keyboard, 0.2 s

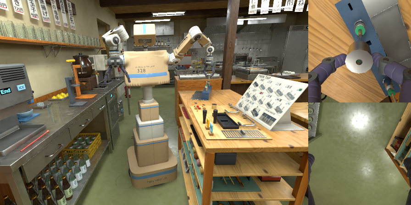R -234 156 965, 0 100 0, 97 0 25, 126, tips 0 -74 146, 0 74 147. L 513 224 1506, 0 100 0, -66 0 75, 31, tips 0 23 145, 0 -24 146. Base. Camera 1296, -1 30 95, 100 4 0

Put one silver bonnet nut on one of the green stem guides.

L> a11 f5 s7 x15
